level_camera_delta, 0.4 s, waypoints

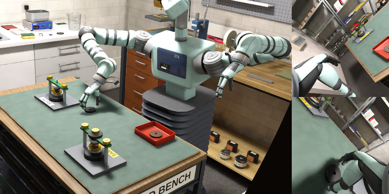R -211 726 1535, -2 100 -1, -74 -2 -67, 65, tips 12 1 104, 20 78 105, 5 78 105. L 334 486 1224, 0 100 0, 65 0 76, 81, tips 13 10 103, 18 -89 104, 3 -90 105. Camera 767, 3 40 92, 100 -7 0

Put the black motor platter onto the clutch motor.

R498517501500500500489t500506500i500495500m500495500 L500500500500500500500
